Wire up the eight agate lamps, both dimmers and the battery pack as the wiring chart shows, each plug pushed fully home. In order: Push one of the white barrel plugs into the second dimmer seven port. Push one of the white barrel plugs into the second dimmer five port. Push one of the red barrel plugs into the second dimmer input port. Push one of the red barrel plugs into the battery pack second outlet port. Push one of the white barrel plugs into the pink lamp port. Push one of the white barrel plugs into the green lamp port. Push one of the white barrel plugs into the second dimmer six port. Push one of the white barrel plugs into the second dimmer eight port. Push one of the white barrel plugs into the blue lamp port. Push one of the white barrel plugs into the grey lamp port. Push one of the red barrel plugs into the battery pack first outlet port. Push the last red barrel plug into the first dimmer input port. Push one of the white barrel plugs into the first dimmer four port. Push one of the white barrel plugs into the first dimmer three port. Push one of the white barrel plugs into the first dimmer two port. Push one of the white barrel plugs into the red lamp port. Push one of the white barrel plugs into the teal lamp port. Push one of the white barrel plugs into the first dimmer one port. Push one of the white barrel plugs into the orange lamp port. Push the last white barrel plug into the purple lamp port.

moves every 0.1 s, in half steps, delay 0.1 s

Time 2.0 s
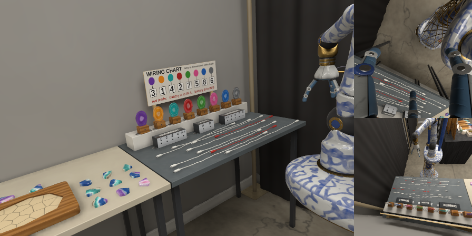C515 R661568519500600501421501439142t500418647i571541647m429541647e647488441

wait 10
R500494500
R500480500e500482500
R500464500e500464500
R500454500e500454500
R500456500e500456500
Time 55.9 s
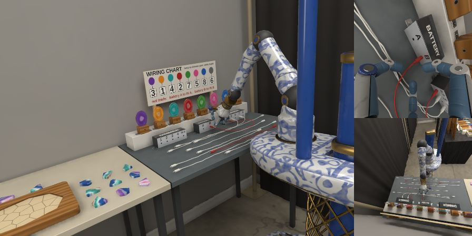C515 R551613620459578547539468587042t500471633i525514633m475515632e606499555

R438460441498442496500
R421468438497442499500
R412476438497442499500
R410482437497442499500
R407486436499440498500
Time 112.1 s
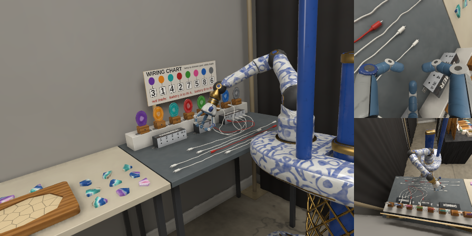C515 R521607573449583476425471559041t500471633i525514633m475514632e627525574

R478530491500492500500
R490516498500496500500
hold
hold
hold
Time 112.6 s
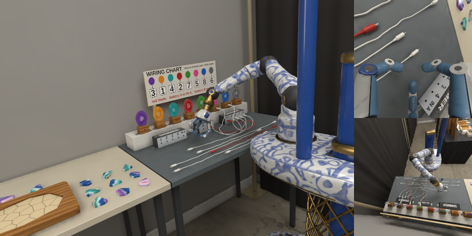C515 R515613569453583471419472551041t500471633i525514633m475514632e619530577

hold
hold
R501500502
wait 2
R500498500
hold
R498500501t500503500i497498500m502499501
R493508495t500509500i492496500m507496501e497510504
R487516486500502500500t500512500i490494500m510494500
R481522478t500501499i497498498m503498498
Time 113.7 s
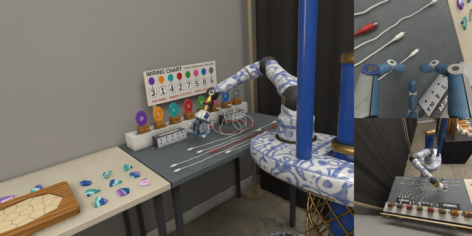C515 R515614569453583471419472551031t500477633i520512633m479512633e619531578

R476528474t500506496i490494493m511494493
R474532475498502501500t500501500i497499500m504498500
R477534476m502499502
R482532482t500498501i501501502m499501502
R489528487t500507496i491494494m509495494
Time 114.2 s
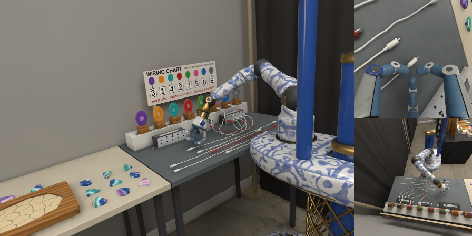C515 R508622562452583471420472553017t500482632i513508632m486508632e612534578

R492526493t500502501i501500501m500500501
R496526495t500503499i497498498m504498498
R496518497t500498502i505503503m496503503
R500510500m497502502
R500506500
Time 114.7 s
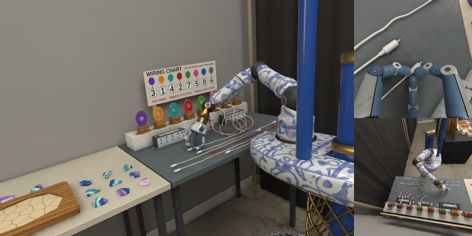C515 R507629561452583471420472553012t500485632i512507631m489507631e608537579

R500502500
hold
Rm498501501
R500502500t500503500i498499500m501499501
R500506500t500505501i496498501m503498501
R500510500
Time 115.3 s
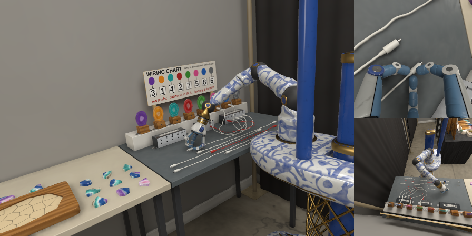C515 R507629561452583471420472553013t500486632i513508632m488508632e607537579

R499512498500500500500t500504500i496498500m503497500
R499514498t500499500i500499500m504496500
Rt500500499m500499500
R497514499t500504498i495496497m504496497
R497514499500500500500
R497512499
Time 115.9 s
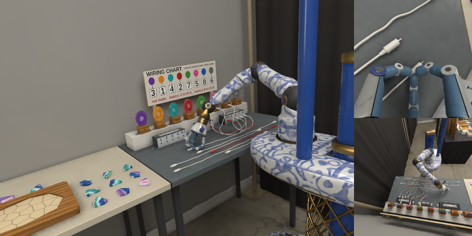C515 R507629561452583471420472553008t500489632i512507633m492507633e607537578

R497506499m503496497
R497498499
R497490499
R500480500t500503498i497499499
R504470503t500504497m505496496
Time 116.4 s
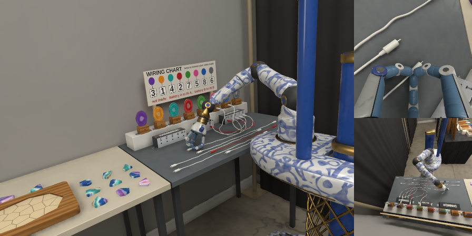C515 R507628561452583471420472553004t500490633i508505631m491506632e607536578

R506468504t500505496i498499499m506495495
R505478502i497498499m507495495
Rt500505497i495497497m507494495
hold
Rt500507496i495497496m508493493
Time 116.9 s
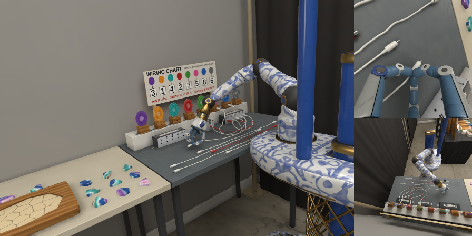C515 R508623562452583471420472553002t500490632i506503630m492507632e610533577

R501496502e504506503
R505482506500504500500t500508495i494497496m510492492e513492498
R512464512503508501500i493496495m510492491e521472492
R525442524503514501500t500509494m511491490
R537430540505518502500i492495494m512491490
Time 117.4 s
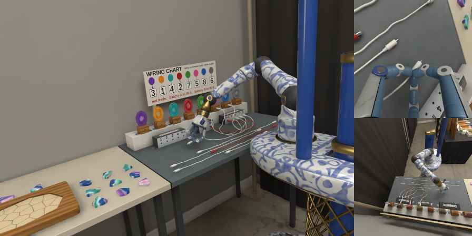C515 R509618563450583474422471556001t500491632i506503630m492507633e612530577

R556436560505524502500t500510493i491495493m513490489
R572448576505530502500m513490488
R584458586508532503500t500511492i490494492m514489487
R586464590508532503500m515489487e576464465
R586468590507532501500t500512492i489493491m515489486e570474466
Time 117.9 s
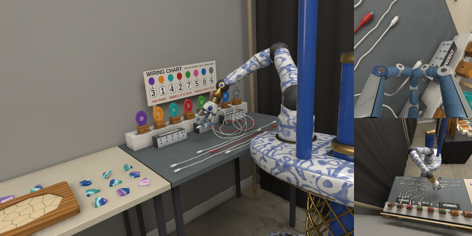C515 R527603582444583493439465571001t500491632i506503630m493507633e630515569

R584468591507532501500t500513491i488493490m516488485e563476465
R583470589508532503500t500513490i487493489m517488484
R584472591508532503500
R586474590507534501500t500514489i486492488m518487482
R586476591507534501500m518487483
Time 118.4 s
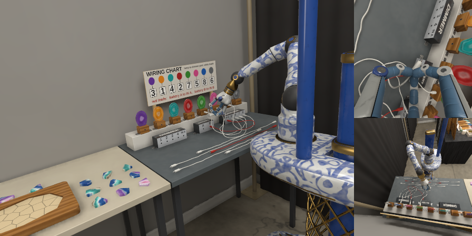C515 R549595607444581515463459584001t500491633i505503630m493507633e646509560

R585480592508532503500
R585484592510532502500e525496483
R587488593510534502500
R587490593510534502500t500516488i484491486m520486480
R587492593509532500500t500517486i483490483m521485477
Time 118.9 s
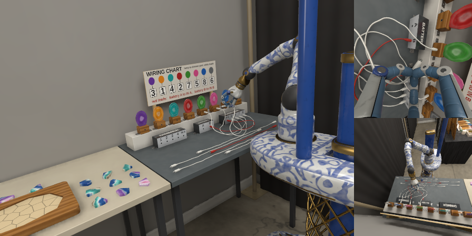C515 R573590632449578536490453588001t500491633i505503630m493507634e654507554

R585496592507532501500t500518485i482489482m522484476
R585500592508532503500i481489482m523484475
R586504594510534502500t500519484i481488481m523484474
R586506594509534500500i480488480m524483473e492518520
R584506595509534500500
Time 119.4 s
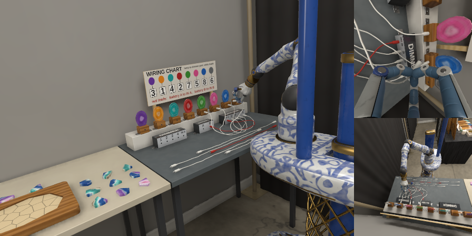C515 R596590657461574555516447583000t500492633i505504630m493507634e655510556

R586508594510534502500
R581510594510532502500
R562524592509530500500
R540540587509528500500
R512548572507522501500
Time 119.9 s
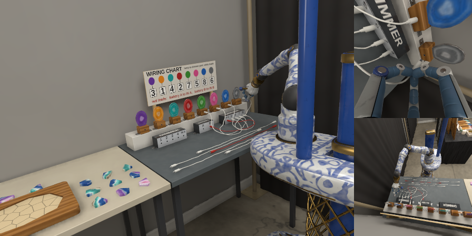C515 R617594682477570568539443572000t500492633i505503630m493507634e651519565

R495546554504516500500
R488536535504510498500
R488522521504506498500
R493512508
R497504504t500518485i482489482m523484475
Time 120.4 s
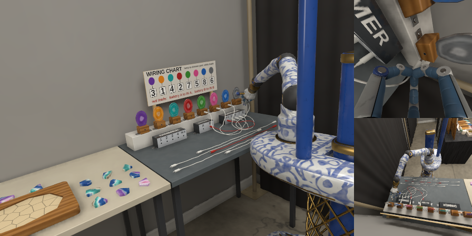C515 R617603693484568572547441566000t500492633i505503630m493507634e641529574

R498502501t500515488i486491487m519486481
Rt500515489
hold
hold
R493498503
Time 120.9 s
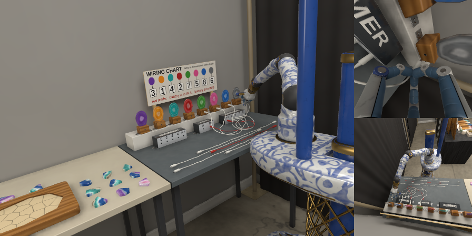C515 R616603693484567572547441566000t500492633i505503631m493507634e640529574

R488498508
R488500512
R488502512
R490500511
R492498511
